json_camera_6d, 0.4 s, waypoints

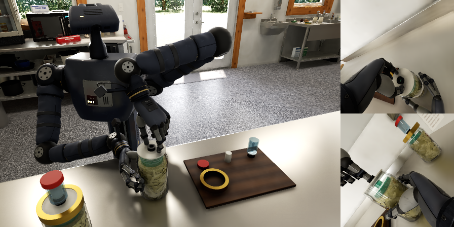R -65 174 688, 93 17 -34, -38 45 -81, 96, tips 15 -12 123, 21 106 124, 4 106 125, -12 107 122, -28 103 103. L -52 90 637, 2 88 48, -72 -32 62, 22, tips 15 -23 124, 15 -75 125, 6 -43 73, -10 -41 62, -22 -40 56. Camera 568, -2 -88 -48
{"right": {"position": [-0.065, 0.174, 0.688], "rotation": [-0.015, -0.879, -0.476, -0.375, 0.446, -0.812], "gripper": 0.096, "thumb": [0.015, -0.012, 0.123], "index": [0.021, 0.106, 0.124], "middle": [0.004, 0.106, 0.125], "ring": [-0.012, 0.107, 0.122], "little": [-0.028, 0.103, 0.103]}, "left": {"position": [-0.052, 0.090, 0.637], "rotation": [-0.697, 0.355, -0.623, -0.717, -0.325, 0.617], "gripper": 0.022, "thumb": [0.015, -0.023, 0.124], "index": [0.015, -0.075, 0.125], "middle": [0.006, -0.043, 0.073], "ring": [-0.010, -0.041, 0.062], "little": [-0.022, -0.040, 0.056]}}

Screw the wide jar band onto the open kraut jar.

{"right": {"position": [-0.065, 0.174, 0.687], "rotation": [-0.019, -0.878, -0.479, -0.374, 0.450, -0.810], "gripper": 0.096, "thumb": [0.015, -0.012, 0.124], "index": [0.021, 0.105, 0.124], "middle": [0.004, 0.106, 0.125], "ring": [-0.012, 0.107, 0.122], "little": [-0.028, 0.104, 0.102]}, "left": {"position": [-0.021, 0.067, 0.647], "rotation": [-0.693, 0.355, -0.627, -0.721, -0.323, 0.614], "gripper": 0.067, "thumb": [0.015, 0.012, 0.123], "index": [0.015, -0.104, 0.124], "middle": [0.007, -0.044, 0.074], "ring": [-0.010, -0.041, 0.065], "little": [-0.021, -0.039, 0.058]}}
